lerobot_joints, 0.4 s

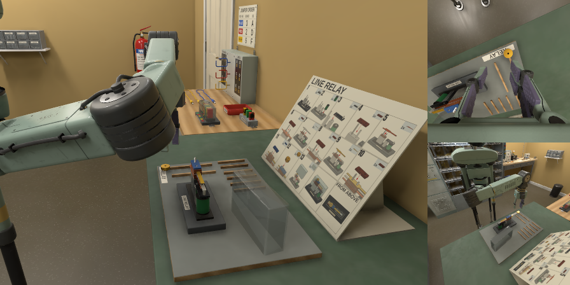R joints 21 104 -71 117 -69 100 -74, 534 258 962, 0 -1 -100, 11 99 -1, 47. Torso joints 619. Base. Camera 696 -510 1266, -5 93 -37, 100 5 1
{"j1.pos": 21.0, "j2.pos": 103.9, "j3.pos": -71.3, "j4.pos": 116.7, "j5.pos": -69.0, "j6.pos": 100.2, "j7.pos": -73.9, "grip.pos": 39, "t1.pos": 618.5, "forward.pos": 0.0, "left.pos": 0.0, "turn_left.pos": 0.0}

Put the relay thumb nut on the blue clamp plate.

{"j1.pos": 16.3, "j2.pos": 100.4, "j3.pos": -75.8, "j4.pos": 119.1, "j5.pos": -73.9, "j6.pos": 97.3, "j7.pos": -80.6, "grip.pos": 39, "t1.pos": 618.6, "forward.pos": 0.0, "left.pos": 0.0, "turn_left.pos": 0.0}
